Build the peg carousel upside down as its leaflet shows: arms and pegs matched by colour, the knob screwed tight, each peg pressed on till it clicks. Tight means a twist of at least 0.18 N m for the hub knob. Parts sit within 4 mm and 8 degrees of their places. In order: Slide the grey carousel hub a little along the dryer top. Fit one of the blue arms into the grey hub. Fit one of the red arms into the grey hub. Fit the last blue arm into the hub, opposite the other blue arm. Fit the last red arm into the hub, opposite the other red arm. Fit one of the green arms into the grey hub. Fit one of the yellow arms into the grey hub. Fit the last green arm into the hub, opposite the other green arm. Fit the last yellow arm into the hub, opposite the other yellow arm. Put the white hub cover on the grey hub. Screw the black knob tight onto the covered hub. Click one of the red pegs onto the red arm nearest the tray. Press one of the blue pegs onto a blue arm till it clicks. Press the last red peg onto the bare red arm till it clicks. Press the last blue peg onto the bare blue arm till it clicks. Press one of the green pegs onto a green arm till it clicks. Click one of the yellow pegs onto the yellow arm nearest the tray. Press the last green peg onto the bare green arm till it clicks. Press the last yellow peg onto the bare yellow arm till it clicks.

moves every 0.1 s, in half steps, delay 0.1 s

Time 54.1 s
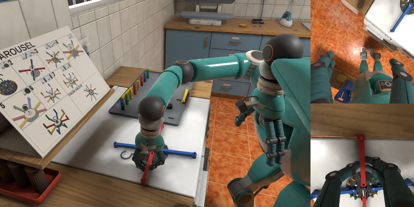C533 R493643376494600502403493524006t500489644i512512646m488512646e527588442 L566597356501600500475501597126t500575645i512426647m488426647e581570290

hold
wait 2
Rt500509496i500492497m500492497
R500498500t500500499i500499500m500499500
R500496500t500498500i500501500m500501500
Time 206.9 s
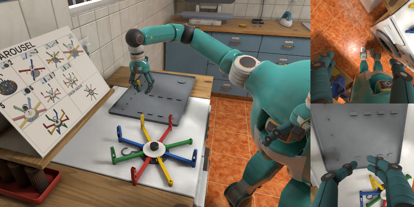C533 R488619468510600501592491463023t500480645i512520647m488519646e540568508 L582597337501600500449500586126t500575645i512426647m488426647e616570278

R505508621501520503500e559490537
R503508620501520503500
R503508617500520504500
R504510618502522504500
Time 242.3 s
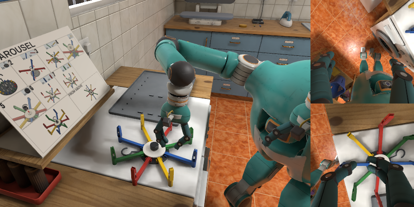C533 R512622382492599491409496541024t500479645i512521646m488520646e514569462 L582597337501600500449500586126t500575645i512426647m488426647e616570278

R497532599508502491500
R495530598508504491500
R494530593509504494500
R497530585506502494500
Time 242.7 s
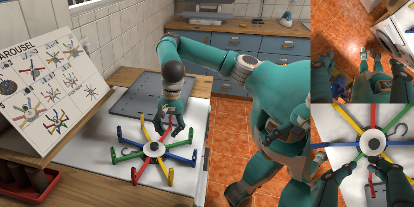C533 R512629404497600496409499542024t500479645i512521646m488520646e519571481 L582597337501600500449500586126t500575645i512426647m488426647e616570278

R498530567505500496500
R499530547504500498500
R499524525
R499512509
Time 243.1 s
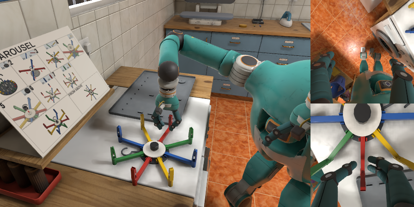C533 R512636420500600499410500543024t500479645i512521646m488520646e525572492 L582597337501600500449500586126t500575645i512426647m488426647e616570278

hold
hold
hold
hold
R498514499
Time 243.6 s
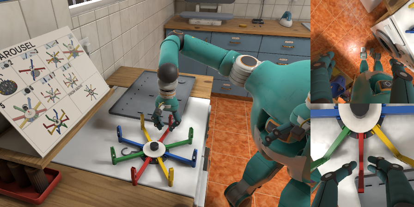C533 R511637421500600500410500543024t500479645i512521646m488520646e526572493 L582597337501600500449501586126t500575645i512426647m488426647e616570278

R498526499500502500500
R500528500
R500520500e499496497
R500514500e499496497
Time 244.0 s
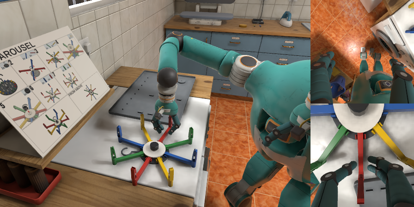C533 R511642421500600500410500544024t500479645i512521646m488520646e525574493 L582597337501600500449501586126t500575645i512426647m488426647e616570278

R501508498
R500504500
hold
hold
hold
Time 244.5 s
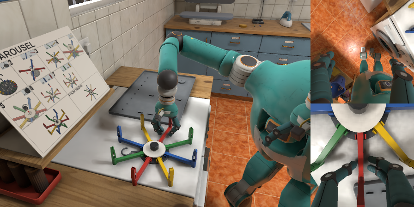C533 R511644421500600500410500544024t500479645i512521646m488520646e525573493 L582597337501600500449501586126t500575645i512426647m488426647e616570278

Rt500504500i500496500m500496500
hold
Rt500504500i500496500
Rt500504500i500496500m500496500
Rt500501500i500499500m500500501
